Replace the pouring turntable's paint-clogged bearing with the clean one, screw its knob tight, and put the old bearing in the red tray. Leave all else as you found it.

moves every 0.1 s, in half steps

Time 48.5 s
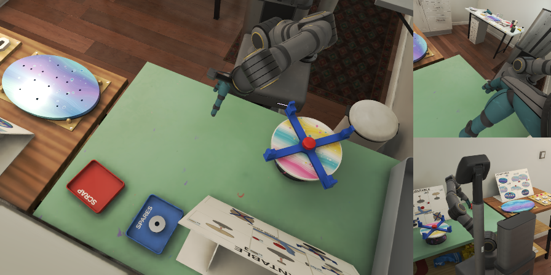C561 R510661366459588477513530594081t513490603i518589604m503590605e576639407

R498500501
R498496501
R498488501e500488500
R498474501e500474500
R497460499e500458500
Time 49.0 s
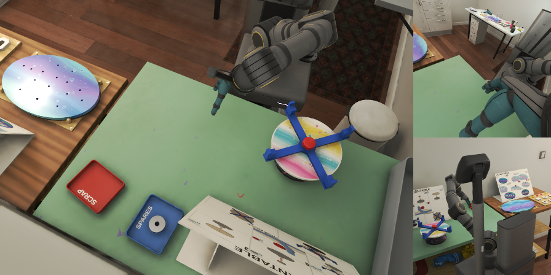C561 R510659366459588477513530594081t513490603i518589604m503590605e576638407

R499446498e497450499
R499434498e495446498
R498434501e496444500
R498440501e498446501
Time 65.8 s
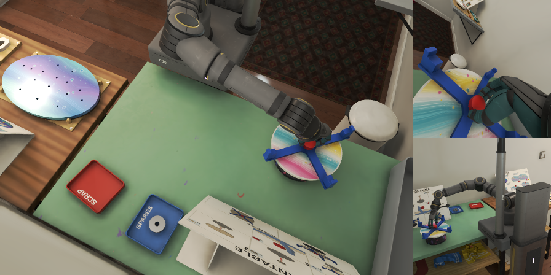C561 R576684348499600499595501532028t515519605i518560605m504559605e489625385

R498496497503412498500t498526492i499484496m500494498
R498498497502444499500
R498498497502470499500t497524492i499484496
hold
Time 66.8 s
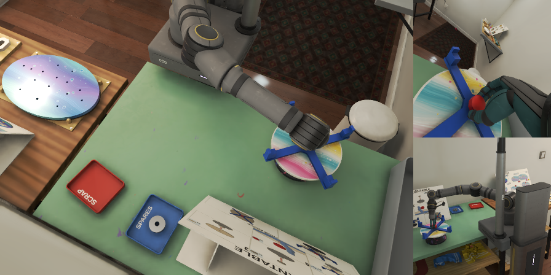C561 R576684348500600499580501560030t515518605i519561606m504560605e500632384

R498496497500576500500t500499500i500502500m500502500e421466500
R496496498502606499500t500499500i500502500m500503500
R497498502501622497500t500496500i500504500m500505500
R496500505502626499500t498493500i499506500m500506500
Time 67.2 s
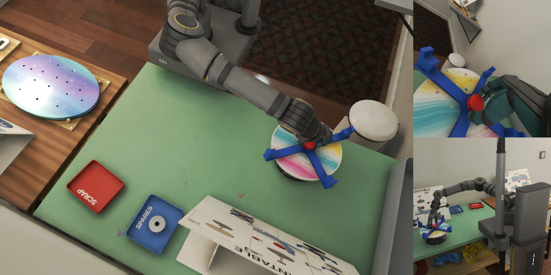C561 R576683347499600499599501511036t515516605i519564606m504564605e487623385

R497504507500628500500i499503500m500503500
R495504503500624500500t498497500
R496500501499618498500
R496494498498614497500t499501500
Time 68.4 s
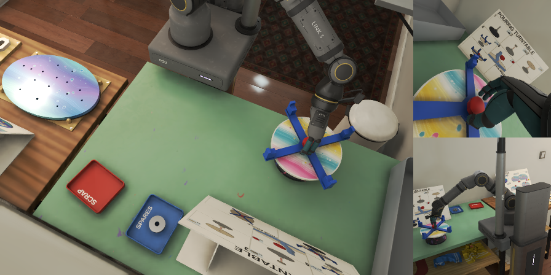C561 R576683348501600500452501412044t513511605i518567606m503568606e531600417

R501500504501622502500
R499500503501612502500
R499502503501578502500
R497502502
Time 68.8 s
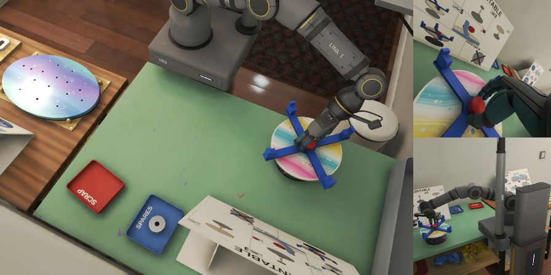C561 R576683348501600499408500461044t513511605i518567606m503568606e540619410

R497500502501512502500
R497498502
hold
Rt500502500i500497500m500497500
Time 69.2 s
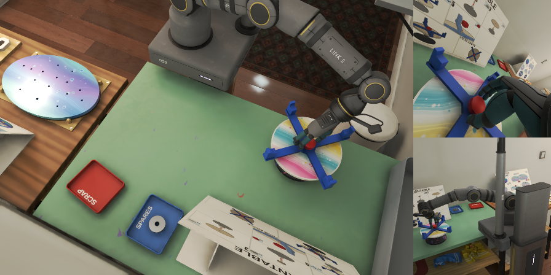C561 R576684348500600500406500466044t513511605i518567606m503568606e541622409

R498500501t500508500i500492500m500491500
Rt500502499i500498499m500499499
R498500501502498499500t500511498i500493499m500496499
R498500501502494499500t500503500i500495500m500496500
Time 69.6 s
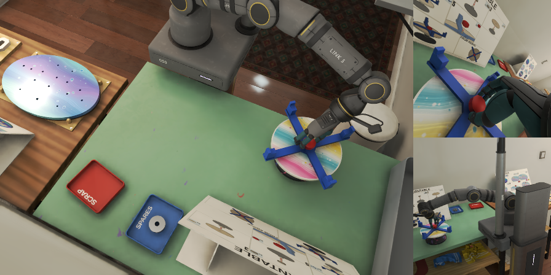C561 R576684348500600500406500466032t513517604i518562605m503563605e541622410

R497498499500478500500t500500501i500498500
R497498499500454500500t500497500i500501500m500495500e481438515
R497498499500424500500t500509498i500494499m500499499
R497498499500398500500t501519495i500488497m501497498
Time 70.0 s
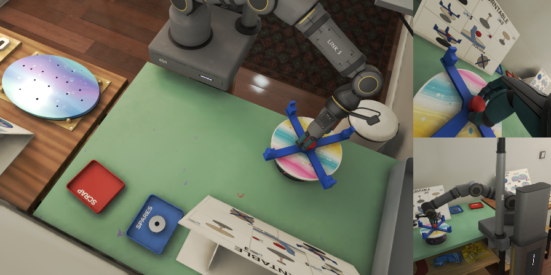C561 R576684348500600500420500439030t513517604i518560605m503559605e538613412

R497498499500382500500t501517496m501497498
R496496501500376500500m501495498
R496496501502376499500t501518495i499489497m500494498
R496498501502376499500t501521494i499488497
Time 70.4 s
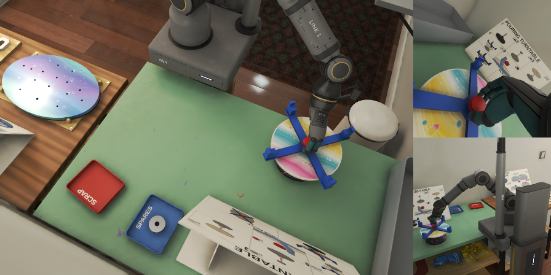C561 R576684348499600500482500402029t514518604i518560605m503559605e528597417

R496498501502376499500t501523493i499486496m500494498
R496498501502378499500t501524493i499484496m501493498
R496500501502382499500
R496500501502386499500i499483495
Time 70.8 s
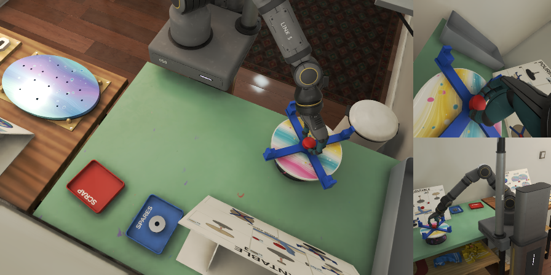C561 R576684349498600500552501415028t514520604i518561605m503560605e515591414

R497502499502388499500
R499500498502386499500
R498496497502384496500
R497494495504380495500
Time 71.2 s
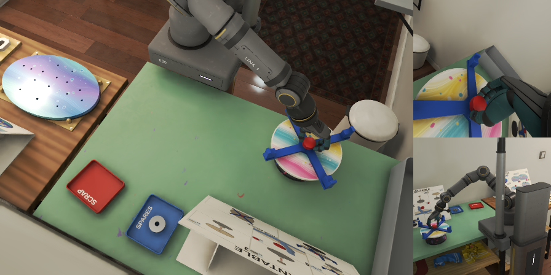C561 R576684349497600499594502467028t512519604i518560605m503560605e493603395

R497494495504378495500
R497496495503376498500
R498496497503384498500
R497496499503402498500
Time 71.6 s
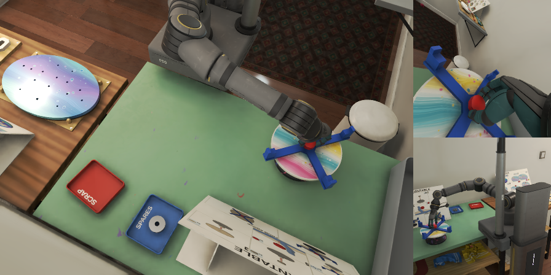C561 R576684348499600498593501537028t515519604i519560605m503559605e490626384

R497498499504430499500
R497498499504462499500
hold
hold
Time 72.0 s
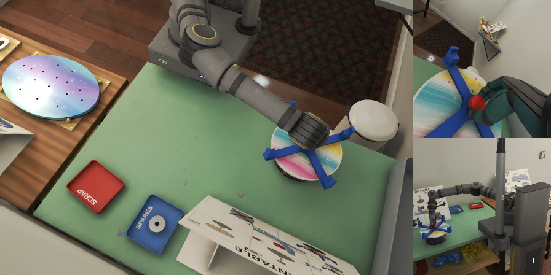C561 R576684348500600499582500558028t515519604i519560605m503559605e499632384

hold
R497496499500504500500t499518495i499488497m500495498
R497496499500512500500t499506499i500496500m500498500e484500498
R496496498500546500500t500499500i500501500m500501500
R496496498503582501500t500499500i500501500
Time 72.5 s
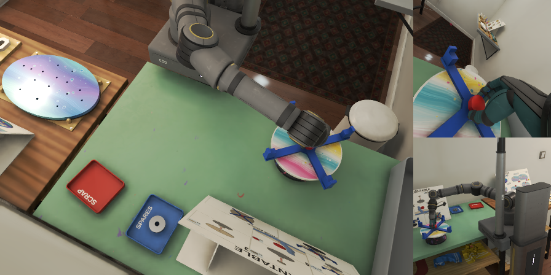C561 R576684348500600498586501551030t515517605i519561606m503559605e496631384

R494498499502612499500t500499500i500502500m500502500
R496498501502624499500t500498500i500502500m500503500
R496502505502628499500t500494500i500505500m500506500
R496504505502628499500t499494500i499506500m500506500
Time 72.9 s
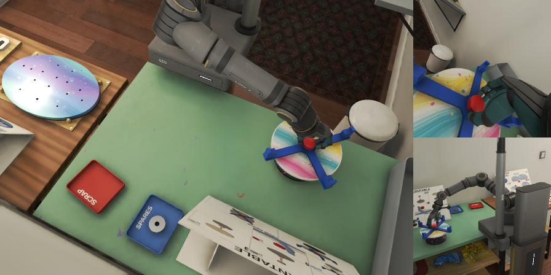C561 R576684348498600499599502485036t515514605i519564605m503562605e487614389

R495504503501624497500t499496500i499503500
R494498499499620498500t498499500e637386618
R495490496498616497500
R498488497498616497500
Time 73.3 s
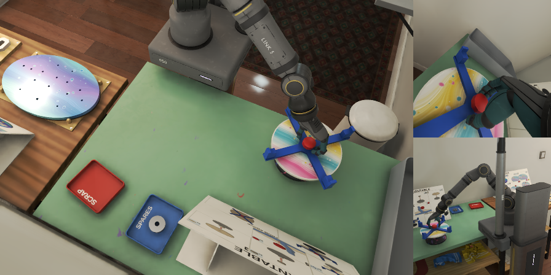C561 R576685349498600501565502424044t513511605i518567605m503566605e507593407

R499488496496620498500m500501500
R499490496497626499500
R499494496497628502500
R499496498498630504500
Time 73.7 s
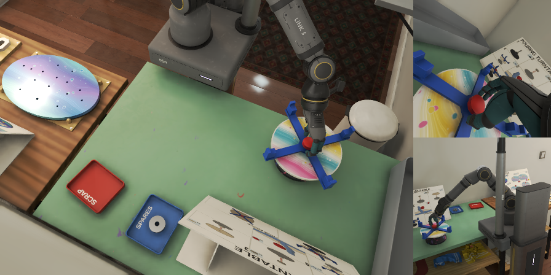C561 R576683348501600501498501400044t513511605i518567605m503567605e523593417

R501500502498630504500
R501500504499630503500
R501502504499626503500
R499500503501618502500
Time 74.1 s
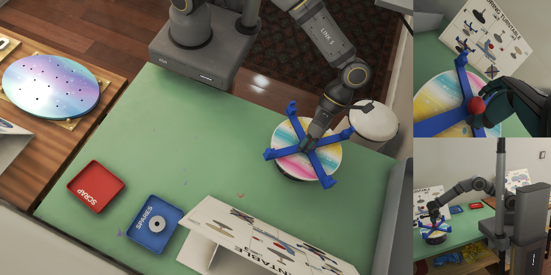C561 R576683348501600500436500424044t513511605i518567605m503567605e535607414

R499502503501602502500
R498502504500568500500
hold
hold
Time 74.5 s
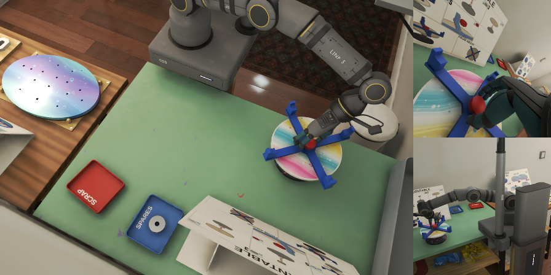C561 R576683348500600500405500469044t513511605i518567605m503567605e541623409

hold
hold
R497498499503500501500t500504500i500496500m500497500
Rt500509500i500491500m500491500
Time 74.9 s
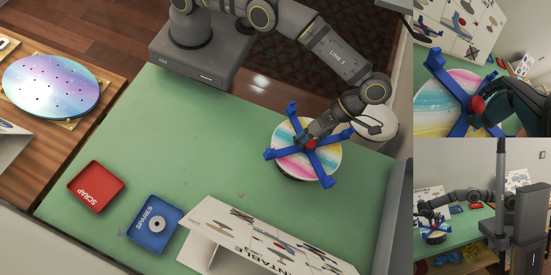C561 R576683348500600500404500470041t513512605i518565606m503566605e541624409

R499498498501498502500t500503500i500498500m500499500
R497500499500494500500t501511498i499493499m500497500
R497500499500474500500t500500499i500499500m500497500
R497498499500452500500t500499500i500499500
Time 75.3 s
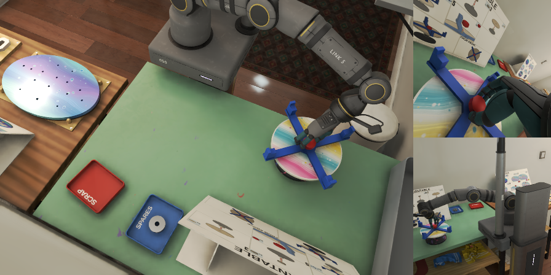C561 R576684348500600501406500466032t513517604i518561605m503562605e541623409

R497498499500420500500m500495500
R497498499500396500500t500507499i500495499m500499500
R497498502502382499500t501517497i499489498m501497499e440390533
R497496502502376499500t501525493i499485496m501495498
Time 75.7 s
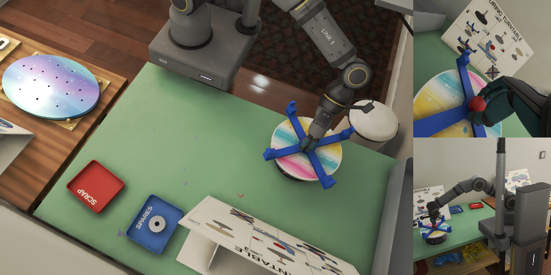C561 R576684348499600501445500417030t514517604i518559605m503559605e535605415

R496496501502376499500t501526492i499485495m501493497
R494496499499376498500t500527492i500483495m500492497
R494498499499376498500t500526492
R493498500502376499500
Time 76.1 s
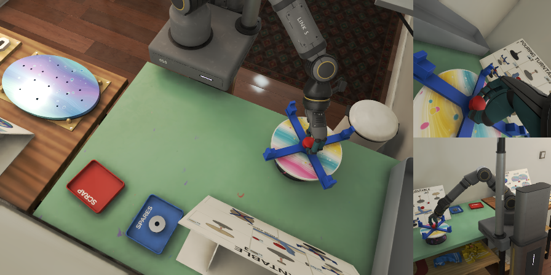C561 R576684348499600500516500401028t515519604i519559605m503559605e523593417

R493500500502380499500
R494500499502386499500
R494502499500388500500
R496500498502386499500
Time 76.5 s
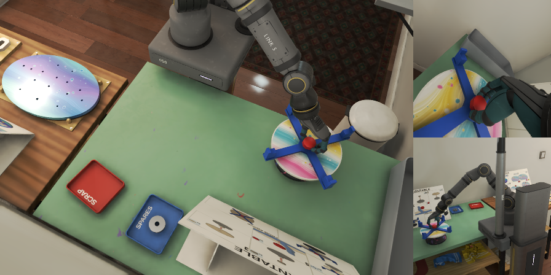C561 R576684349498600499576501435028t513520604i519560605m503560605e506593407

R497496495501382497500
R494494492502380496500
R496494491502378496500
R497494492503376498500
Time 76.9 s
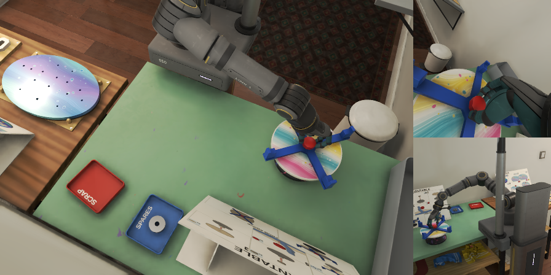C561 R576684349498600498600502501028t514518605i519559605m503559605e486615388

R496496493505386497500
R497496495503402498500t499524492i498484495
R498498497503434498500
R498498497502464499500t498522493i498485496m500493498
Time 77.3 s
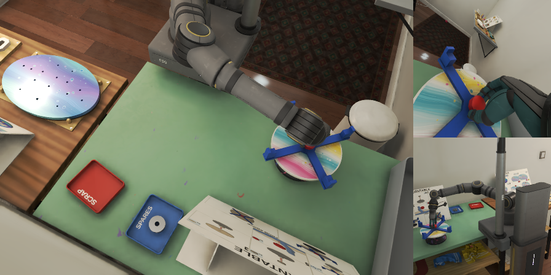C561 R576684348500600499585501553028t516518605i518559605m503559605e495630384

hold
hold
Rt497524492i499484495m501493498
Rt497522493i500484496
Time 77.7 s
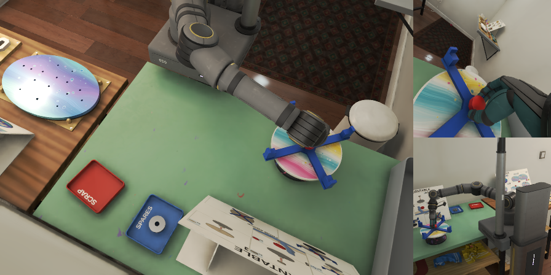C561 R576684348500600499583500555028t516519605i518560605m503559605e498631384

R498496497502504499500t498511497i500492498m500497499
R498496497502506499500t500499500i499500500m499500500
R498496497502530499500i499501500m499501500e470490498
R497498495500566500500t500499500i499502500m500502500
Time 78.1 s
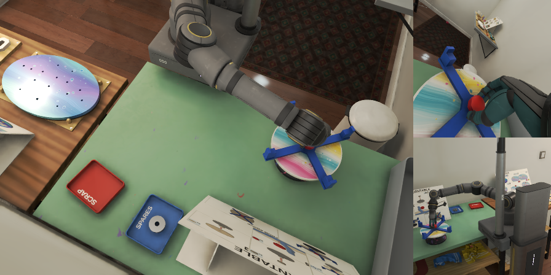C561 R577683348500600499588500548032t516516605i518561606m503560605e496631384

R496498498500600500500t500499500i500502500m500503500
R496498501500618500500t500498500i500503500m500504500e436404531
R495500503502624499500t499494500i500507500m500506500
R495502503502626499500t498496500i500505500
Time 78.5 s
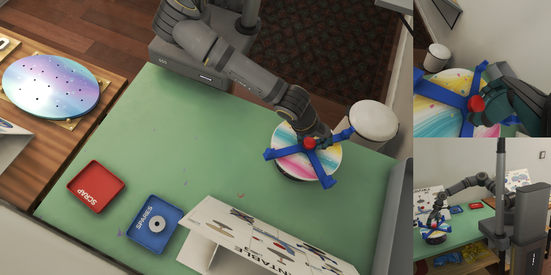C561 R576683348498600499600501491038t516514605i518565606m503564605e486616388

R495504503502622499500i500503500
R496500501499616498500t498500500
R496494498499614498500
R497486495498616497500
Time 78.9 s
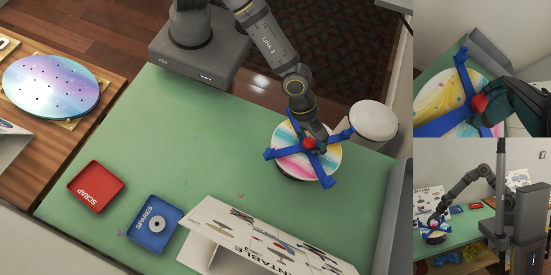C561 R576685349498600501563502423043t513511605i518568606m503567605e505594405

R498486494496620498500
R499488496496622501500
R501492497497624502500
R501496497497626502500
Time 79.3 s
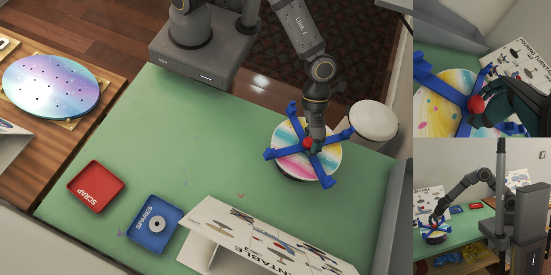C561 R576683348500600501496501400043t513512605i518568606m503567605e522593417

R500498500497628502500e572564488
R499500503499626503500
R499500503499624503500
R501500504501618502500
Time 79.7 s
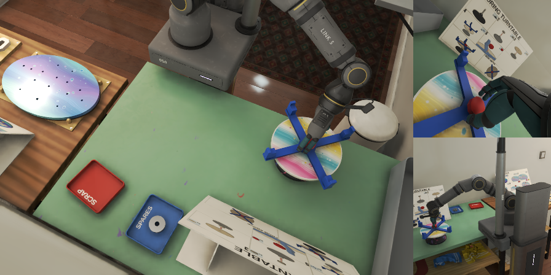C561 R576683348501600500436500423043t513512605i518568606m503567605e534604414

R499500503501610502500
R499500503501578502500
R497502502
hold
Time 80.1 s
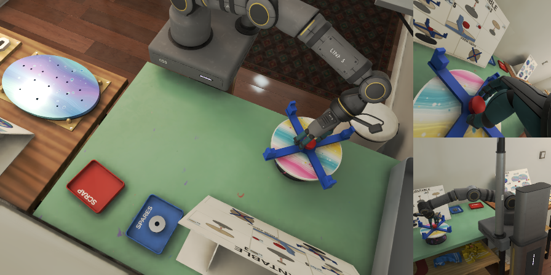C561 R576683348500600500406500466043t513512605i518568606m503567605e540622409

hold
hold
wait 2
Rt499505500i500495500m501495500
Rt499510500i500489500m501490500
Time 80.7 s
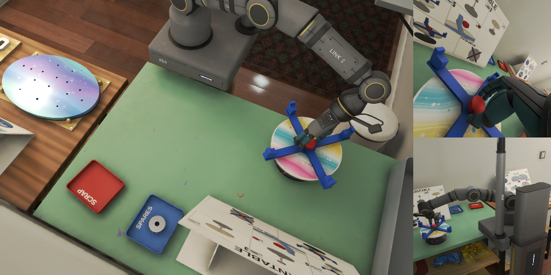C561 R576683348500600500406500466039t513513605i518565606m503565605e540622409

R498498501499498498500t500507499i500496499m500498500
R498498501499494498500t500501500i500498500m500499500
R498498501500476500500t500505499i500495499m500498500
R497498499500452500500t501515497i500488498m500494499
